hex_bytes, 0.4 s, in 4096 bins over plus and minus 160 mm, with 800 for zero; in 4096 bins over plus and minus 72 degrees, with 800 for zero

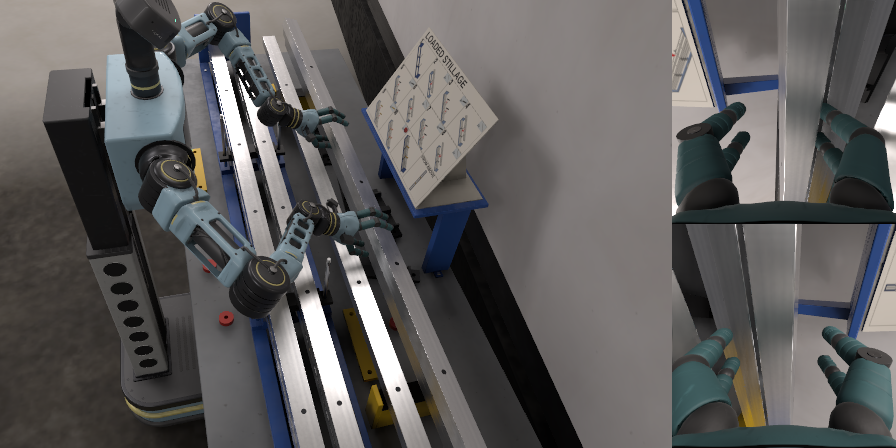R 188 1056 937, 85 47 24, 45 -89 12, 92, tips 18 -61 129, 19 48 131, -19 48 131, -19 -60 129. L 81 1047 1343, 86 45 24, -43 89 -12, 72, tips 18 41 131, 19 -48 131, -19 -48 131, -19 41 131. Base. Camera 1265, 6 74 67, 100 -8 0

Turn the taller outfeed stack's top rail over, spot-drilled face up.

80080080080080080046580184A80780080080080080080080086280D8008008008008008001117FF8507F08008008008008008008008517F1800800800
